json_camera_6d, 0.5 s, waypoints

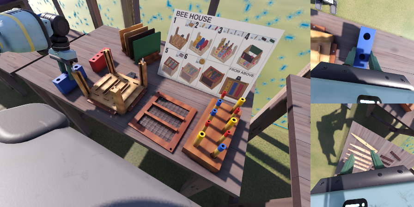R 475 93 158, 0 63 78, -18 -76 62, 48. L -403 -128 635, -13 80 58, -90 -35 28, 36. Base. Head 29 52. Camera 478, 0 -62 -78
{"right": {"position": [0.475, 0.093, 0.158], "rotation": [-0.983, 0.143, -0.115, -0.183, -0.764, 0.619], "gripper": 0.048}, "left": {"position": [-0.403, -0.128, 0.635], "rotation": [-0.425, 0.483, -0.765, -0.895, -0.350, 0.276], "gripper": 0.036}, "base": [0.000, 0.000, 0.000], "head": [0.500, 0.899]}

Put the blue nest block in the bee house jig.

{"right": {"position": [0.476, 0.093, 0.157], "rotation": [-0.983, 0.143, -0.115, -0.183, -0.764, 0.618], "gripper": 0.048}, "left": {"position": [-0.320, -0.221, 0.487], "rotation": [-0.444, 0.475, -0.760, -0.889, -0.340, 0.307], "gripper": 0.026}, "base": [0.000, 0.000, 0.000], "head": [0.500, 0.899]}
